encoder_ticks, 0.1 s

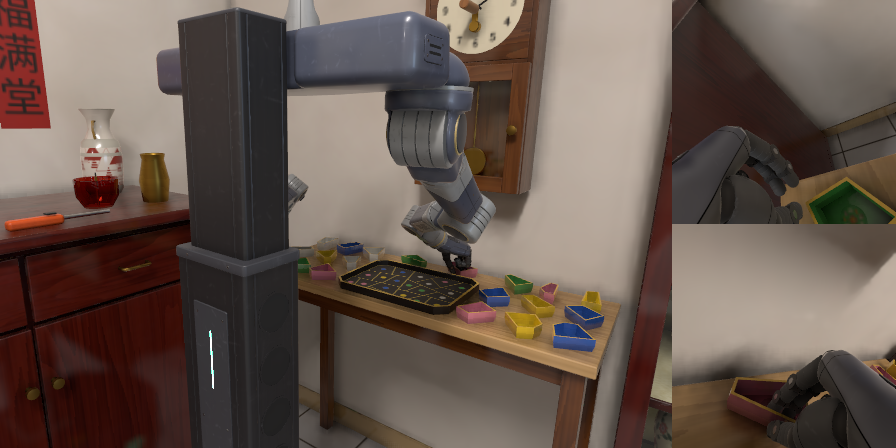R joints -10 57 -70 35 0 -66 111, 683 -25 23, 33 4 -94, 71 -66 22, 1, tips 15 38 125, 24 55 126, 6 54 127, -10 40 66, -22 39 60. L joints 57 27 -41 84 -20 -104 84, 397 499 48, 0 -1 -100, 31 -95 1, 12, tips 15 -33 124, 24 -60 126, 6 -60 125, -10 -40 66, -21 -39 60. Torso joints 597. Base. Camera -550 -532 452, 77 60 -22, 62 -79 1
1934,2692,1252,2448,2050,1296,3312,1,15,38,125,24,55,126,6,54,127,-10,40,66,-22,39,60,2695,2361,1581,3001,1824,867,3005,12,15,-33,124,24,-60,126,6,-60,125,-10,-40,66,-21,-39,60,597,0,0,2048

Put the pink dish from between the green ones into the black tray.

1932,2692,1252,2445,2051,1298,3313,0,16,49,121,23,52,124,6,50,123,-10,40,64,-21,39,58,2695,2361,1581,3001,1825,867,3005,13,15,-33,124,23,-60,126,7,-61,125,-10,-41,66,-21,-39,60,597,0,0,2048
